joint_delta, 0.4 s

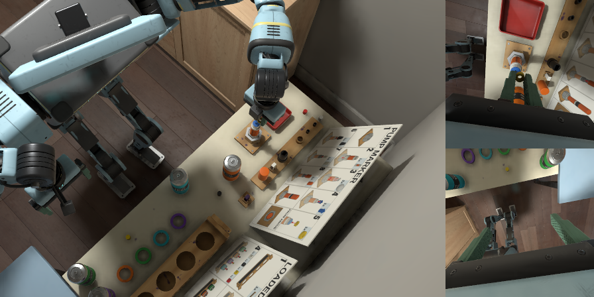R joints 24 131 36 124 139 -86 48, 333 -276 281, 0 0 -100, 0 -100 0, 110. L joints 146 44 -109 98 109 -87 139, 522 240 151, 1 0 -100, 100 -4 1, 16. Torso joints 384. Base. Camera 765 -255 1328, -21 28 -94, 74 67 3

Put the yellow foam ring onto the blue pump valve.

L495505499521496509516498 B500500500
